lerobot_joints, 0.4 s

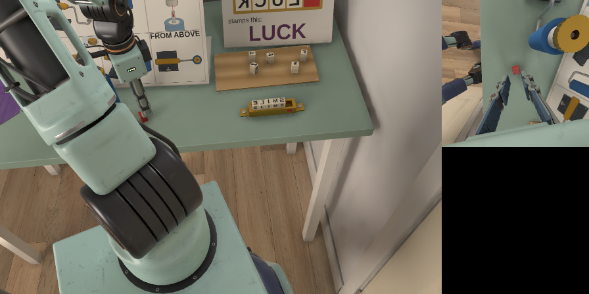R joints -23 37 -33 119 36 34 51, 445 -39 880, 0 0 -100, 100 5 0, 28. Torso joints 390. Base. Camera -209 -38 1560, 55 -15 -82, -37 -92 -8
{"j1.pos": -22.6, "j2.pos": 37.1, "j3.pos": -33.3, "j4.pos": 119.3, "j5.pos": 35.9, "j6.pos": 34.0, "j7.pos": 51.0, "grip.pos": 21, "t1.pos": 390.0, "forward.pos": 0.0, "left.pos": 0.0, "turn_left.pos": 0.0}

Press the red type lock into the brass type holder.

{"j1.pos": -21.9, "j2.pos": 38.6, "j3.pos": -32.2, "j4.pos": 118.3, "j5.pos": 36.8, "j6.pos": 33.4, "j7.pos": 50.7, "grip.pos": 21, "t1.pos": 390.0, "forward.pos": 0.0, "left.pos": 0.2, "turn_left.pos": 0.0}
